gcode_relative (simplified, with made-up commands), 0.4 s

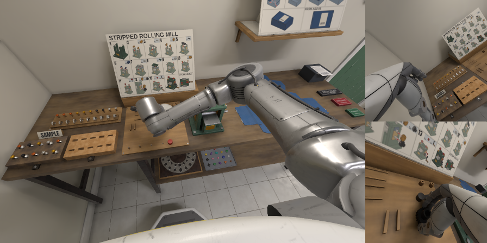R 603 8 17, 0 0 -100, 82 -58 0, 42, tips 14 21 134, 26 79 136, 7 80 136, -11 44 71. L 435 517 445, 0 0 -100, -100 0 0, 104, tips 9 10 133, 25 -112 135, 6 -113 135, -11 -113 131. Base. Head -9 51. Camera 129 -9 600, 61 -10 -78, -16 -99 0

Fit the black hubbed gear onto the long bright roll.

T1 G91 G1 X0.0 Y0.0 Z0.0 A0.0 B0.0 C0.0 S22.3
T1 M100 (thumb) -0.5 -0.6 -0.3
T1 M100 (index) 0.6 -1.9 -0.2
T1 M100 (middle) 0.0 -4.5 0.0
